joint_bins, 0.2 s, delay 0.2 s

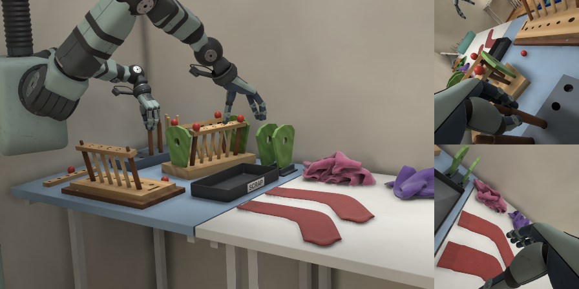R joints 150 34 28 110 38 -4 -23, 542 -237 254, 0 0 -100, 100 1 0, 81, tips 13 -10 103, 18 89 104, 3 90 105, -11 90 102. L joints 108 44 14 43 -32 -76 -85, 551 416 137, 0 -1 -100, -17 99 0, 9, tips 13 -28 105, 21 -48 106, 5 -50 105, -8 -35 49. Torso joints 724. Base. Camera -267 -1603 531, 46 86 -21, 88 -48 -4

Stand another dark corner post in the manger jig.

128 128 128 128 128 128 128 255 128 128 128 128 128 128 128 128 128 128 128 128 149 126 119 139 126 125 138 0 128 127 128 128 128 128 127 129 127 128 128 127 128 128 128 128
